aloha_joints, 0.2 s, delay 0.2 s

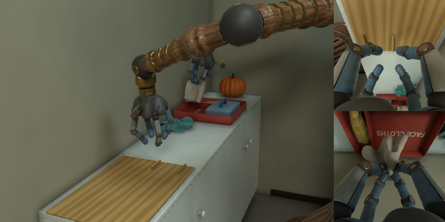R joints -43 85 103 98 116 65 71, 802 -289 949, 38 -3 -92, 65 72 24, 11, tips 0 -15 178, 17 4 178, 1 15 180, -14 0 180. L joints 65 88 -110 90 98 -66 -113, 676 457 898, 0 -18 -98, 70 70 -13, 52, tips 0 36 179, 36 0 179, 0 -36 179, -35 0 179. Torso joints 374. Base. Camera 56 1579 1391, 43 -85 -29, -90 -44 -4
[1.142, 1.537, -1.920, 1.566, 1.709, -1.145, -1.977, 0.26, 0.000, 0.036, 0.179, 0.036, 0.000, 0.179, 0.000, -0.036, 0.179, -0.035, 0.000, 0.179, -0.747, 1.487, 1.799, 1.714, 2.031, 1.129, 1.242, 0.05, 0.000, -0.015, 0.178, 0.017, 0.004, 0.178, 0.001, 0.015, 0.180, -0.014, 0.000, 0.180, 0.374, 0.000, 0.000, 0.000]

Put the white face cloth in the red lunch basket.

[1.142, 1.537, -1.920, 1.566, 1.709, -1.145, -1.976, 0.26, 0.000, 0.036, 0.179, 0.036, 0.000, 0.179, 0.000, -0.036, 0.179, -0.036, 0.000, 0.179, -0.808, 1.409, 1.751, 1.648, 1.868, 1.021, 1.406, 0.00, 0.000, 0.000, 0.170, -0.004, 0.000, 0.165, 0.000, -0.009, 0.164, 0.012, 0.000, 0.164, 0.374, 0.000, 0.000, 0.000]
